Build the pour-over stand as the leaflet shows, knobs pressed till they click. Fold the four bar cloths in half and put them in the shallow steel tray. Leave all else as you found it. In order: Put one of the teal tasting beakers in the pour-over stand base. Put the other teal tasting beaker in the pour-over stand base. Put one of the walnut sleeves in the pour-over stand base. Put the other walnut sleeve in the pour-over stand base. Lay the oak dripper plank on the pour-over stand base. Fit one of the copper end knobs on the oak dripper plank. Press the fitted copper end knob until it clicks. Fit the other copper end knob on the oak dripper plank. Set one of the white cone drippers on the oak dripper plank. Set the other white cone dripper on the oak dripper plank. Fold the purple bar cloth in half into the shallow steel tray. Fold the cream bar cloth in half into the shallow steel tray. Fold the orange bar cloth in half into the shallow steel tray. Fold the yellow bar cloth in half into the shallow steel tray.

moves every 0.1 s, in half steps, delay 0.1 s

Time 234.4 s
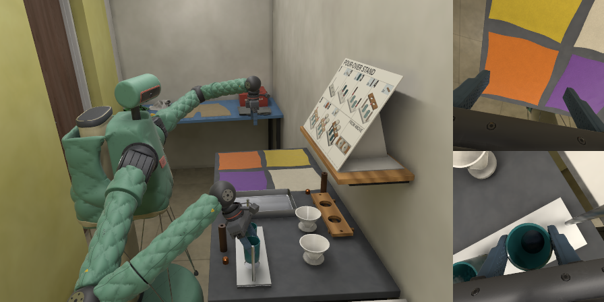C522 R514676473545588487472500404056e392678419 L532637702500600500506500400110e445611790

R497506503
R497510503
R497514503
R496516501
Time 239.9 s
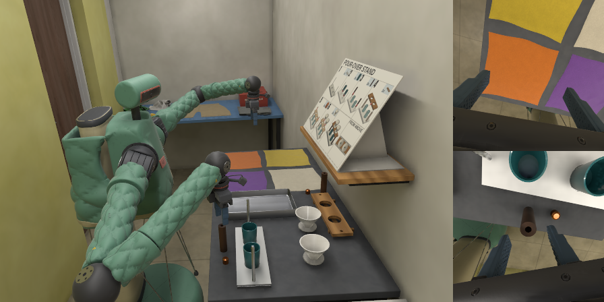C522 R486666499500600500540500409051e406652412 L532637702500600500506500400110e445611790

R497554499500500500496e484510501
R499550498e489510504
R500542500
R500530500500500500500
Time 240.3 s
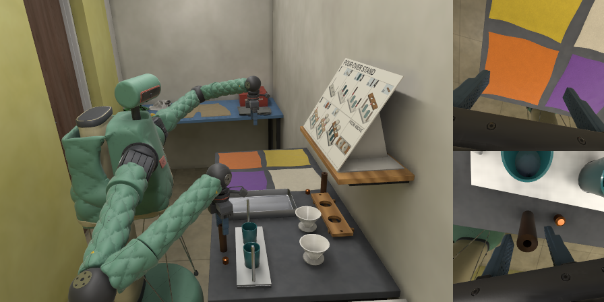C522 R486677499500600500540500409047e402657412 L532637702500600500506500400110e445611790

R498518501
R498506501
R498500501
hold
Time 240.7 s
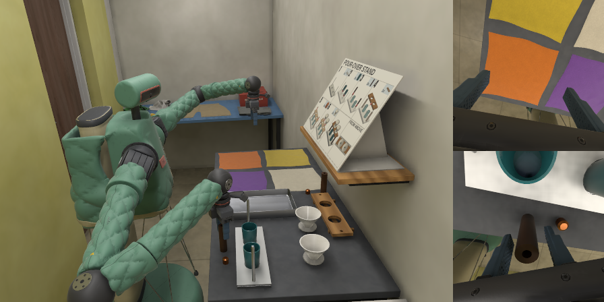C522 R487681499500600500540500409047e401659413 L532637702500600500506500400110e445611790

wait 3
R498498501500500500493
hold
hold
R496496501500500500493
hold
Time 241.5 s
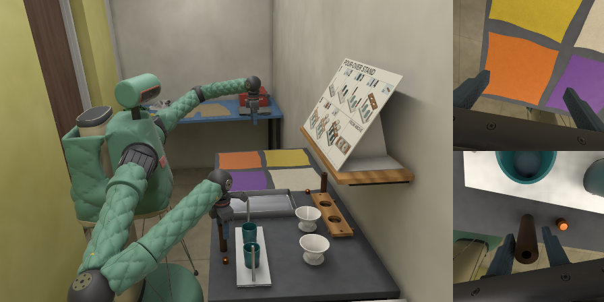C522 R487681499500600500540500409040e401659413 L532637702500600500506500400110e445611790

R498496501500500500493
hold
R498498501500500500493
hold
